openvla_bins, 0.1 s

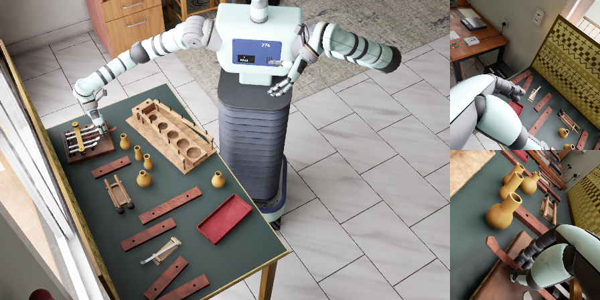R -526 -80 1976, 9 63 77, 38 69 -61, 6, tips 13 30 105, 17 48 106, 3 48 106. L 143 -223 1394, -83 12 55, 3 -97 25, 81, tips 13 10 103, 18 -89 104, 3 -89 105. Base. Camera 1535, -1 -62 -78

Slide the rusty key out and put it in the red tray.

132 127 129 128 128 128 0 128 128 128 128 128 128 128 128 128 128 128 128 128 128 128 255 128 128 128 128 128 128 128 128 128 128 128 128
